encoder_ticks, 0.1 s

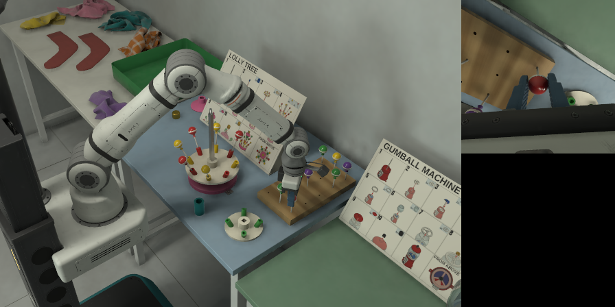R joints 35 39 95 2 44 -160, 542 -327 90, 4 0 -100, -83 -56 -4, 28. Torso joints 469. Base. Camera -301 -1086 1191, 48 60 -64, 78 -62 0
2443,2494,3130,2070,2543,224,28,469,0,0,2048

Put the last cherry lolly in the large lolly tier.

2443,2482,3128,2070,2557,224,22,469,0,0,2048
